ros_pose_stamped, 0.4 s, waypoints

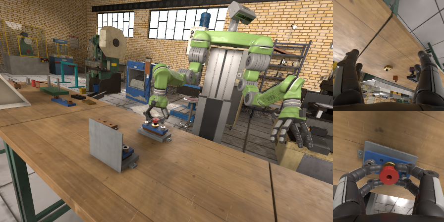R 570 -306 71, 0 0 -100, 5 -100 0, 22, tips 18 -19 130, 18 19 131, -18 19 130, -18 -17 130. L 589 290 130, 46 9 -88, -41 90 -13, 126, tips 18 75 147, 18 -75 147, -18 -74 147, -18 74 146. Base. Camera 1269 -90 375, -93 -22 -30, -27 95 13
right_pose: {position: {x: 0.5703, y: -0.3062, z: 0.0710}, orientation: {x: 1.000, y: 0.025, z: -0.001, w: 0.001}}
right_gripper: {position: 0.0223}
right_thumb: {thumb_x: 0.0185, thumb_y: -0.0190, thumb_z: 0.1298}
right_index: {index_x: 0.0184, index_y: 0.0193, index_z: 0.1306}
right_middle: {middle_x: -0.0184, middle_y: 0.0191, middle_z: 0.1301}
right_ring: {ring_x: -0.0184, ring_y: -0.0170, ring_z: 0.1305}
left_pose: {position: {x: 0.5892, y: 0.2904, z: 0.1303}, orientation: {x: -0.221, y: 0.945, z: -0.011, w: 0.242}}
left_gripper: {position: 0.1261}
left_thumb: {thumb_x: 0.0184, thumb_y: 0.0746, thumb_z: 0.1470}
left_index: {index_x: 0.0184, index_y: -0.0745, index_z: 0.1469}
left_middle: {middle_x: -0.0184, middle_y: -0.0735, middle_z: 0.1468}
left_ring: {ring_x: -0.0184, ring_y: 0.0742, ring_z: 0.1465}
base: {forward: 0.0000, left: 0.0000, turn_left: 0.000}

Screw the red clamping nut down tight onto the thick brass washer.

right_pose: {position: {x: 0.5699, y: -0.3064, z: 0.0712}, orientation: {x: 0.967, y: -0.253, z: 0.001, w: 0.003}}
right_gripper: {position: 0.0022}
right_thumb: {thumb_x: 0.0185, thumb_y: -0.0100, thumb_z: 0.1258}
right_index: {index_x: 0.0184, index_y: 0.0035, index_z: 0.1226}
right_middle: {middle_x: -0.0184, middle_y: 0.0031, middle_z: 0.1221}
right_ring: {ring_x: -0.0184, ring_y: -0.0030, ring_z: 0.1225}
left_pose: {position: {x: 0.5892, y: 0.2900, z: 0.1303}, orientation: {x: -0.221, y: 0.945, z: -0.012, w: 0.242}}
left_thumb: {thumb_x: 0.0184, thumb_y: 0.0745, thumb_z: 0.1471}
left_index: {index_x: 0.0184, index_y: -0.0744, index_z: 0.1470}
left_middle: {middle_x: -0.0184, middle_y: -0.0726, middle_z: 0.1469}
base: {forward: 0.0000, left: -0.0002, turn_left: 0.000}
